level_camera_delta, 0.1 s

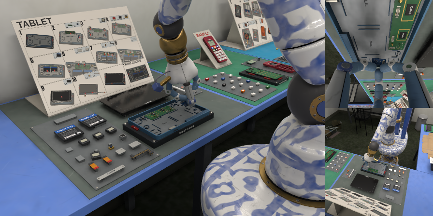R 75 375 798, 25 94 24, -24 -18 95, 5, tips 0 -15 132, 9 6 133, -5 3 131. Base. Camera 419, 0 45 89, 100 1 0

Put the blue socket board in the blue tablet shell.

R516503514500500500496t500502499i498497499m500500500 B500500500
